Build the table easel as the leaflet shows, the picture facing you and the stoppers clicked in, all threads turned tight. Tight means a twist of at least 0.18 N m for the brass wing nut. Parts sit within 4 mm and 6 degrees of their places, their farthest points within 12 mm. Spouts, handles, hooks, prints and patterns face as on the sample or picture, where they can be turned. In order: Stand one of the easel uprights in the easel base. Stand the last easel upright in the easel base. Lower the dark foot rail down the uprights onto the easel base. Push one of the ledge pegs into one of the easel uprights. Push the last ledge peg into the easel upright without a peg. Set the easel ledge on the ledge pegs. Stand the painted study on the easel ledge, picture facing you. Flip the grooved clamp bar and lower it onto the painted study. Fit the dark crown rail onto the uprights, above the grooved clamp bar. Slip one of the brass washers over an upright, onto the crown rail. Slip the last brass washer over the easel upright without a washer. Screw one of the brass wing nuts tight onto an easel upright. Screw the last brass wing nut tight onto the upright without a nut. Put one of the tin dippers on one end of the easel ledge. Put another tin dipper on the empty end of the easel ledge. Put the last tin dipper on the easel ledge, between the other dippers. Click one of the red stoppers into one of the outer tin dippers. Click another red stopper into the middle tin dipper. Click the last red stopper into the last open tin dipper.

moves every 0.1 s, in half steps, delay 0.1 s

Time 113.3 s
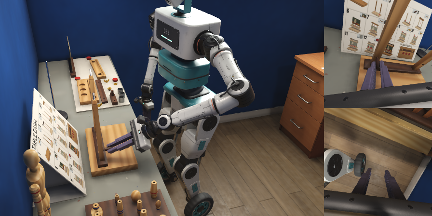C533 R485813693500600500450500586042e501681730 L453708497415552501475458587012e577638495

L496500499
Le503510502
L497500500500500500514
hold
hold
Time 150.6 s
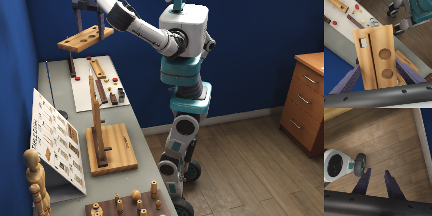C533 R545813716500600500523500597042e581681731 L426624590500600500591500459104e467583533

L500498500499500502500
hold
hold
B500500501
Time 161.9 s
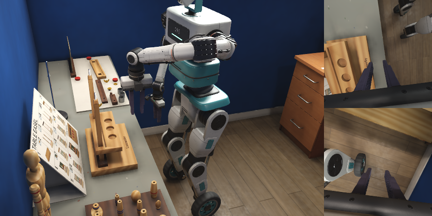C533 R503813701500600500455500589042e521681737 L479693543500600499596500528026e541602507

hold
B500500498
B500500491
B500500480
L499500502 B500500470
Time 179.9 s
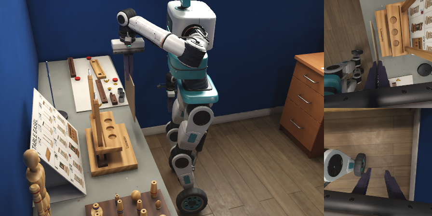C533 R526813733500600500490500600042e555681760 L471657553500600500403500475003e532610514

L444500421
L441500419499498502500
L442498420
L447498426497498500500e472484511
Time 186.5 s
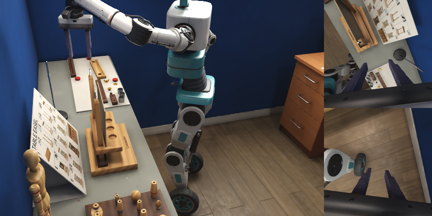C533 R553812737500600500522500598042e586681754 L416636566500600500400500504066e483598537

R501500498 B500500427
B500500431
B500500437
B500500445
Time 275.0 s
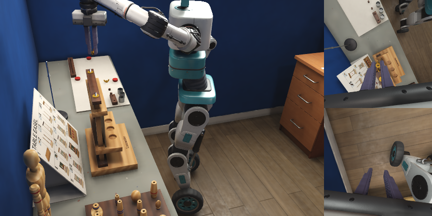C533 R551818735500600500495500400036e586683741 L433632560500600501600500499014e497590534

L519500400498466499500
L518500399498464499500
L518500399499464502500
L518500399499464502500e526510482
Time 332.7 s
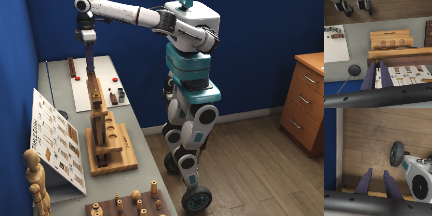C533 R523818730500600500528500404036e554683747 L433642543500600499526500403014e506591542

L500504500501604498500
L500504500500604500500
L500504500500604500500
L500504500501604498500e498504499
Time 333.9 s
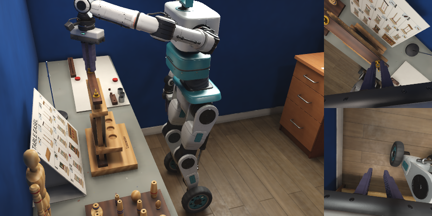C533 R523818730500600500528500404036e553683747 L433642543500600499409500542014e505596540

L500502500500584500500
L500502500500564500500
L500502500500534500500
L500502500501510498500
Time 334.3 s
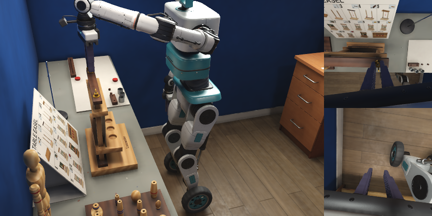C533 R523818730500600500528500404036e554683747 L433642543499600500461500592014e505596539

hold
L500502500500500500500
hold
hold
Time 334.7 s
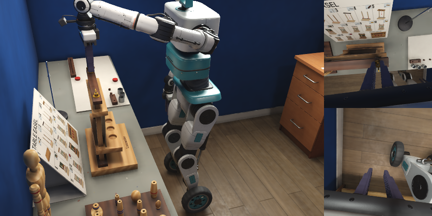C533 R523818730500600500528500404036e554683747 L433642543500600500465500594014e505596539

L497502500
L496502499500500500529
hold
hold
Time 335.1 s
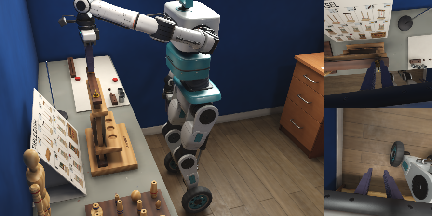C533 R523818730500600500528500404036e554683747 L433642543500600500465500594014e504596540

hold
hold
hold
L500500500
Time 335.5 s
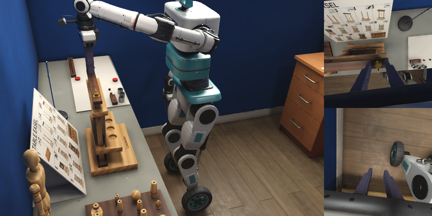C533 R523818730500600500528500404036e554683747 L432642543500600500465500594043e504596540

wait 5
L498500499500496500500
L498500499500476500500
L500500500500452500500
L500500500500426500500
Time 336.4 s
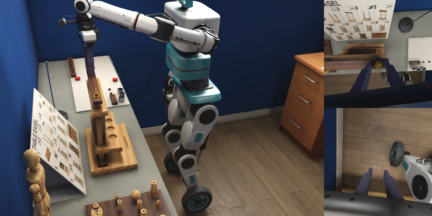C533 R523818730500600500528500404036e554683747 L432642543500600500458500591043e504596540

L500500500500406500500
L500500500500398500500
L500500500500396500500e502490504
L500500500500396500500
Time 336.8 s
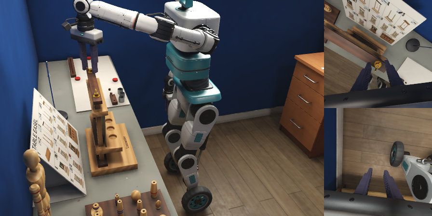C533 R523818730500600500528500404036e554683747 L432643543500600500411500546043e504596540

L500498500500396500500
L499500502500398500500
L499500502499398502500
L500500500499396502500
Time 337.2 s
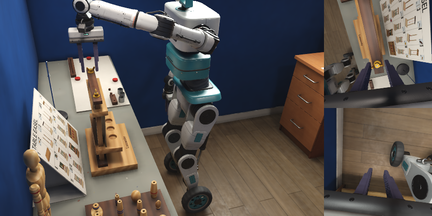C533 R523818730500600500528500404036e554683747 L432642543501600500405500469043e504594541

L501500498502396501500e506488502
L500500500502398501500
L500500500500398500500
L500500500500396500500
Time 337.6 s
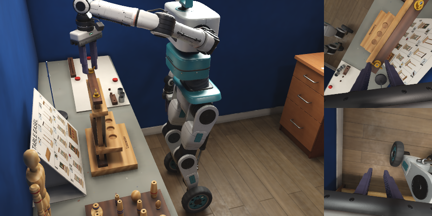C533 R523818730500600500528500404036e554683747 L432642543500600500456500410043e505592542

L500500500499396502500
L500500500499396502500
L500500500500396500500
L500500500500398500500
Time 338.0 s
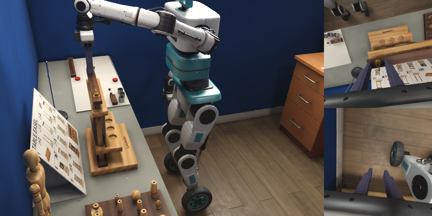C533 R523818730500600500528500404036e554683747 L432642543500600499533500406043e506591542

L500500500500398500500
L500500500500396500500e501488508
L500498500500396500500
L500498500500398500500
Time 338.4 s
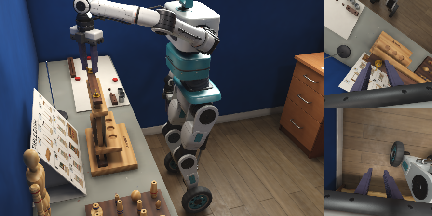C533 R523818730500600500528500404036e554683747 L432643543500600500590500457043e506589543

L500500500500398500500
L500500500500396500500
L500500500499400502500
L500500500499416502500
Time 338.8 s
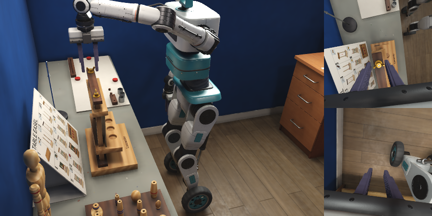C533 R523818730500600500528500404036e554683747 L432642543500600500594500534043e506588544

L501500498500438500500
L500500500500466500500
hold
hold
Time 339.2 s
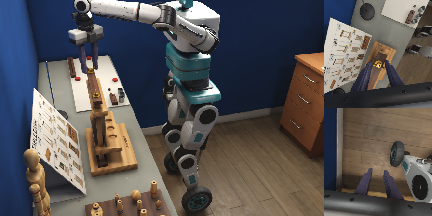C533 R523818730500600500528500404036e554683747 L432642542500600499567501574043e507587545

L500500500501502498460
L500500500501500498460
L500502500500500500460
hold
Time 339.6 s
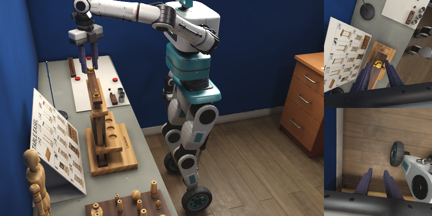C533 R523818730500600500528500404036e554683747 L432642543500600500567500574043e506587545

L500500500500500500468
hold
L500500500500504500500
L500500500500526500500e504496501
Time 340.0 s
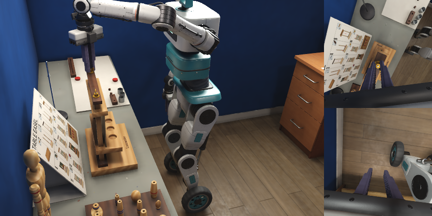C533 R523818730500600500528500404036e554683747 L432642543500600500567500574013e506587545

L500500500500550500500
L500500500500576500500
L500500500500596500500
L501500498500604500500
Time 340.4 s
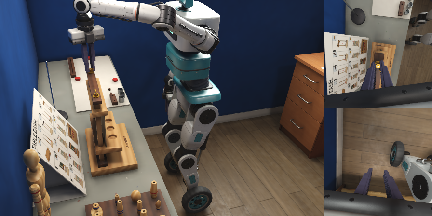C533 R523818730500600500528500404036e554683747 L432643543500600499589500545013e506587545

L501500498501604498500
L500500500501604498500
L500500500500606500500
L500500500500606500500
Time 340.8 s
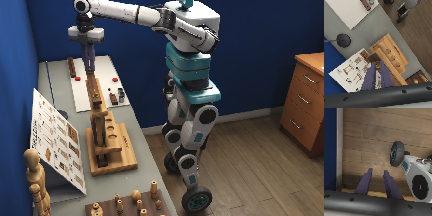C533 R523818730500600500528500404036e554683747 L432643543500600499595500468013e506589543

L500500500501606498500e497504500
L500500500501606498500
L500498500500606500500
L500498500500606500500
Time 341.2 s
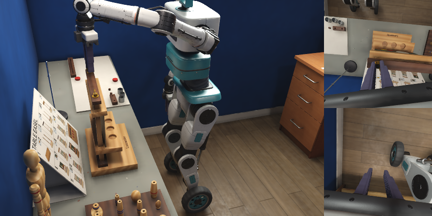C533 R523818730500600500528500404036e554683747 L432643543500600499542500409013e506591542

L500498503500604500500
L500498503500604500500
L499498502501606498500
L499498502500606497500
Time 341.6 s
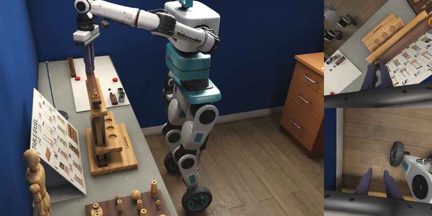C533 R523818730500600500528500404036e554683747 L432643542499600499464499407013e506593541

L500498503498606499500e499500502
L500498503500606500500
L500498503501606498500
L500498503501606498500
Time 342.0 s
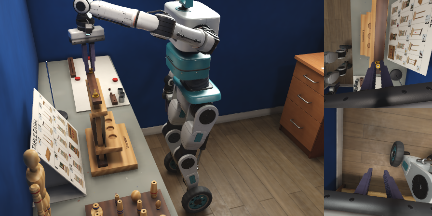C533 R523818730500600500528500404036e554683747 L432643542500600499412499453013e505594541

L500498503501606498500
L500498503501606498500
L502498504501606498500
L502498504501606498500
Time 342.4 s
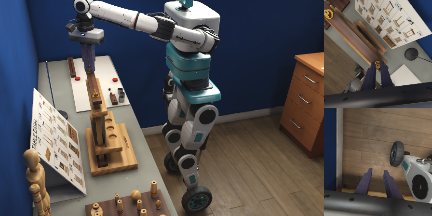C533 R523818730500600500528500404036e554683747 L432643542500600499409500541013e504596540

L502498501501602498500
L502498501500584500500e499498502
L502498501500562500500
L500498500500536500500
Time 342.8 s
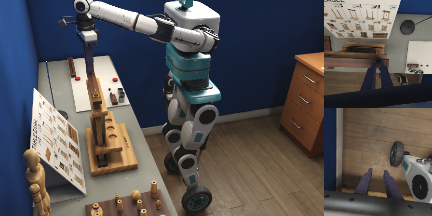C533 R523818730500600500528500404036e554683747 L432643543500600500460500592013e504597540

L500498500
hold
hold
hold
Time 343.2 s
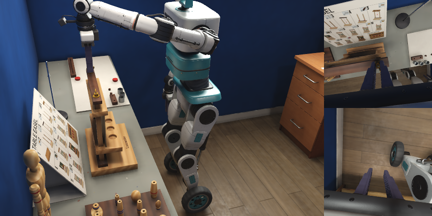C533 R523818730500600500528500404036e554683747 L432643543500600500475500597013e504597540

hold
L500496500
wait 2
L502496501498500499530
hold
L500496500500500500500
hold
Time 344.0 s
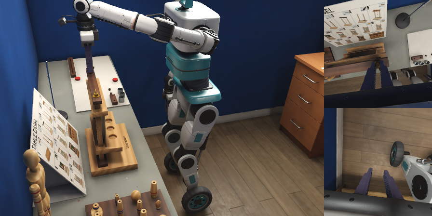C533 R523818730500600500528500404036e554683747 L432643543500600499475500597013e504597540

hold
hold
L500502500500496500500
L502500501500476500500
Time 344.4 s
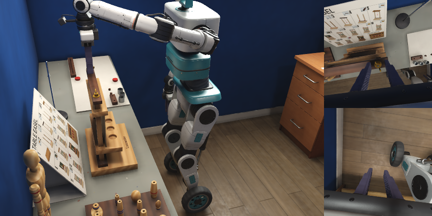C533 R523818730500600500528500404036e554683747 L432642543500600500475500597043e504596540

L500500500500452500500
L500500500500426500500
L500500500500406500500
L500500500500398500500
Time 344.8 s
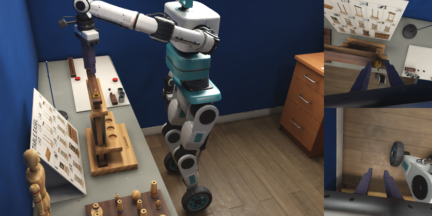C533 R523818730500600500528500404036e554683747 L432642543500600500436500577043e504596540

L500500500500398500500
L500500500500398500500e502488504
L500500500500398500500
L500498500499398502500
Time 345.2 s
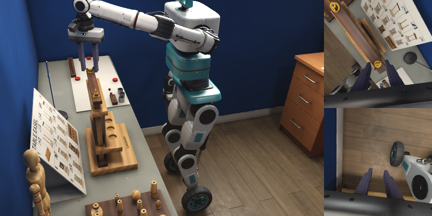C533 R523818730500600500528500404036e554683747 L432642543500600499400500509043e504595541

L500500500499396502500
L500500500502396501500
L500500500502398501500
L500500500500398500500
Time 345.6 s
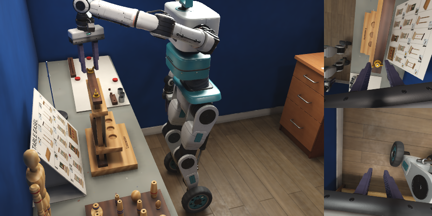C533 R523818730500600500528500404036e554683747 L432642543500600500418500443043e505594541

L500500500500398500500
L500500500499398502500e505488504
L500500500499398502500
L500500500500398500500
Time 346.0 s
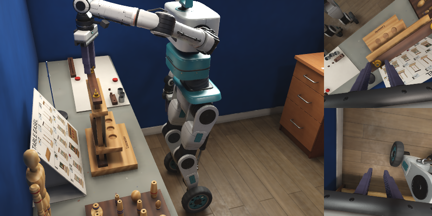C533 R523818730500600500528500404036e554683747 L432642543500600499491499400043e505592542

L500500500502396501500
L500500500500396500500
L500500500500398500500
L500500500500398500500e504488505
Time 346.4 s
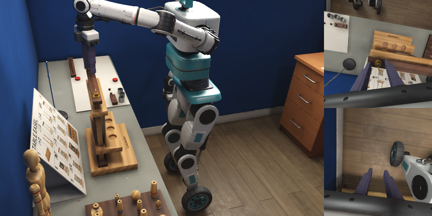C533 R523818730500600500528500404036e554683747 L432642543500600500557500418043e506591542

L501500498500398500500
L500498500500398500500
L499500502500398500500
L500500500500398500500
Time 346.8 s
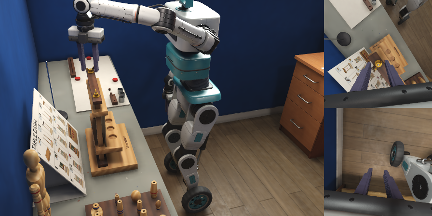C533 R523818730500600500528500404036e554683747 L432642543500600500598500482043e506589544

L500500500500398500500
L500500500500398500500
L500500500500400500500e503486510
L500500500500416500500
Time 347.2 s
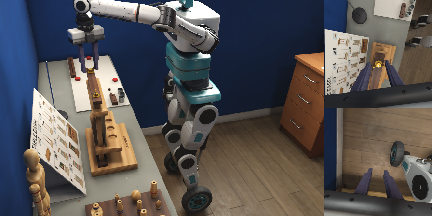C533 R523818730500600500528500404036e554683747 L432642543500600500576500564043e506587545

L500498500500438500500
L500500500500466500500
hold
hold
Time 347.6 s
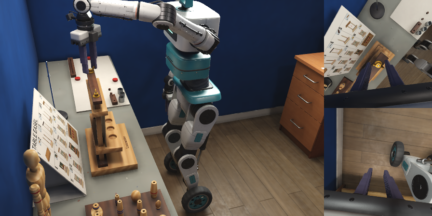C533 R523818730500600500528500404036e554683747 L432642543500600500546500589043e506585546

L500500500500502500460
L500500500500500500460
L500500500500500500460
L500500500500500500467
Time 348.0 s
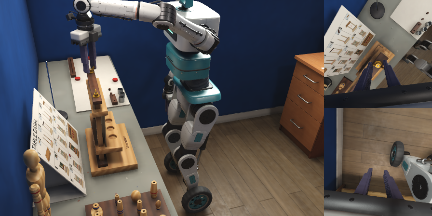C533 R523818730500600500528500404036e554683747 L432642543500600500546500589024e506585546

hold
hold
L500500500500504500500
L500500500500524500500
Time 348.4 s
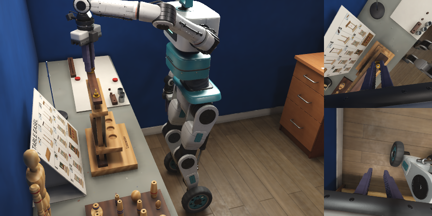C533 R523818730500600500528500404036e554683747 L432642543500600500547500589013e506585546

L500500500500548500500
L500500500500574500500
L501500498500594500500
L501500498500602500500
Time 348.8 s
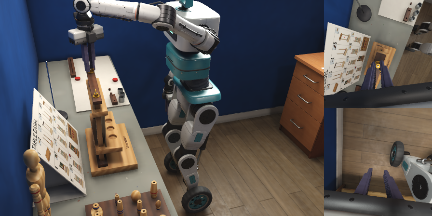C533 R523818730500600500528500404036e554683747 L432642543500600500580500560013e506586545

L501500498500602500500
L500500500500602500500
L498500499500602500500
L500500500500602500500
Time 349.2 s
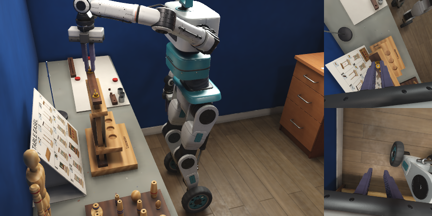C533 R523818730500600500528500404036e554683747 L432642543500600499599500486013e506589543

L500500500500602500500e498504499
L500500500500604500500
L500500500500604500500
L500500500501602498500
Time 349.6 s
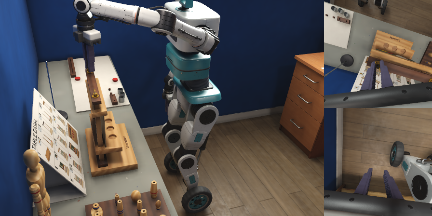C533 R523818730500600500528500404036e554683747 L432642543500600499560500420013e506590543

L500500500501602498500
L499500502500602500500
L499500502500602500500
L499500502500604500500e498500499
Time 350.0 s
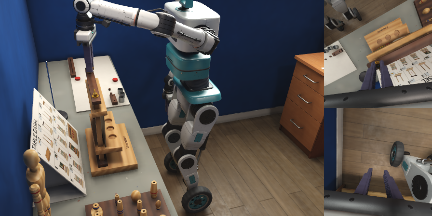C533 R523818730500600500528500404036e554683747 L432642542500600500486500401013e505592542

L500500503500604500500
L499500504500602500500
L499500504501602498500
L499500504500604497500
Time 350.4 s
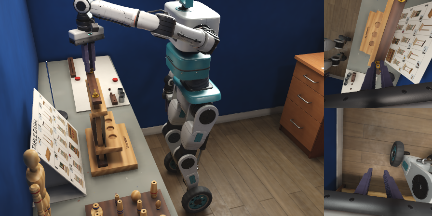C533 R523818730500600500528500404036e553683747 L432642542499600500420499440013e505593541

L499500504500604500500
L499500504501604498500
L499500504501604498500
L501500506501602498500
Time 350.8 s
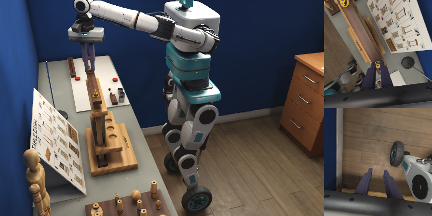C533 R523818730500600500528500404036e554683747 L432642542500600499401500514013e505595540

L501498506501602498500
L501498506501604498500e498500503
L500498503501600498500
L500498503501584498500
